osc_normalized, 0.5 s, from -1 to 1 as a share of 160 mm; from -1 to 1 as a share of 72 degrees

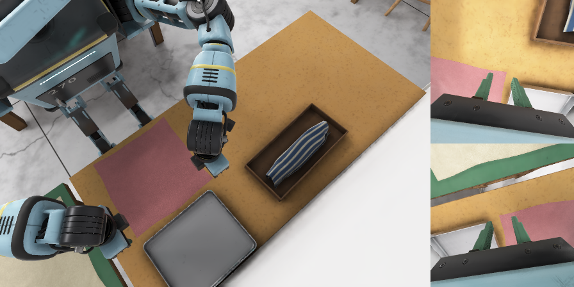R 602 -154 80, -1 -1 -100, -100 4 1, 40. L 606 143 79, -2 1 -100, 100 -4 -2, 40. Base. Camera 818 25 796, -33 22 -92, 64 77 -4

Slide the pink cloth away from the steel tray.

[-0.014, 0.147, -0.378, 0.000, 0.015, -0.018, 0.27, 0.009, -0.174, -0.385, 0.002, 0.013, -0.023, 0.28, 0.000, 0.000, 0.000]
